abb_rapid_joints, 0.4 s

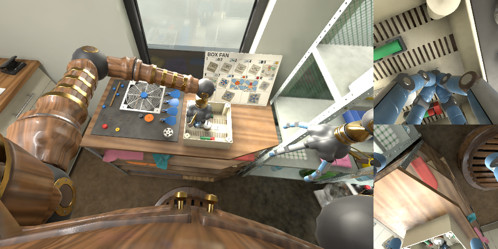R joints -70 -55 90 144 73 -109 -74, 367 -420 212, 9 15 -99, -25 96 12, 195, tips 0 -110 179, 109 0 179, 0 109 179, -109 0 179. L joints 22 79 -111 105 72 -77 23, 555 -7 49, 0 6 -100, -42 91 6, 6, tips 0 13 179, 13 0 181, 1 -12 180, -13 0 179. Torso joints 412. Base. Head 6 60. Camera 101 4 819, 49 5 -87, 10 -100 0
T_ROB_R: MoveAbsJ [-69.6,-55.4,90.3,143.9,73.4,-108.9,-74.3], vmax, fine, tool0;
T_ROB_R: g_MoveTo 195.4;
T_ROB_R: Set_thumb [0.0,-109.6,178.9];
T_ROB_R: Set_index [109.4,0.0,179.0];
T_ROB_R: Set_middle [0.0,109.5,179.0];
T_ROB_R: Set_ring [-109.4,0.0,179.0];
T_ROB_L: MoveAbsJ [21.8,78.6,-111.4,105.1,72.2,-76.5,23.0], vmax, fine, tool0;
T_ROB_L: g_MoveTo 5.7;
T_ROB_L: Set_thumb [0.0,13.2,179.4];
T_ROB_L: Set_index [13.2,0.3,180.5];
T_ROB_L: Set_middle [1.4,-12.1,179.8];
T_ROB_L: Set_ring [-12.5,0.0,179.2];
Set_torso [411.6];
Set_base [0.0,0.0,0.0];
Set_head [5.6,60.2];

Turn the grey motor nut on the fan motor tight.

T_ROB_R: MoveAbsJ [-69.4,-55.4,90.1,144.0,73.2,-108.8,-74.5], vmax, fine, tool0;
T_ROB_R: Set_middle [0.1,109.4,179.0];
T_ROB_L: MoveAbsJ [23.3,73.9,-107.6,105.0,69.2,-81.9,62.7], vmax, fine, tool0;
T_ROB_L: g_MoveTo 4.3;
T_ROB_L: Set_thumb [0.0,12.0,178.4];
T_ROB_L: Set_index [12.1,0.2,178.9];
T_ROB_L: Set_middle [-0.3,-12.1,178.6];
T_ROB_L: Set_ring [-11.4,-0.1,178.3];
Set_torso [413.1];
Set_base [0.0,-0.2,0.0];
Set_head [5.5,60.2];
